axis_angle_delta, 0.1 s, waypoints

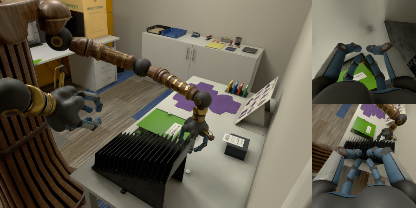R 534 -143 469, 14 78 -61, 86 -40 -31, 28, tips 0 -23 178, 24 1 179, 0 24 179, -24 0 179. L 837 226 119, -4 -6 -100, 7 -100 6, 28, tips 0 24 179, 24 0 178, 0 -24 178, -23 0 179. Base. Camera 921 -642 896, -27 81 -53, 94 35 6

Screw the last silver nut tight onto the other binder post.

right rotation: 0.95 0.18 0.24 0.4; gripper: 2.8; thumb: 0.0 0.0 0.0; index: 0.0 0.0 0.0; middle: 0.0 0.0 0.1; ring: 0.0 0.0 0.0
left position: 1.4 -3.7 -1.0; rotation: 0.01 0.05 1.00 11.0; gripper: 2.8; thumb: 0.0 0.0 0.0; index: 0.0 0.0 0.0; middle: 0.0 0.0 0.0; ring: -0.1 0.0 0.0
base: 0.0 0.0 0.0
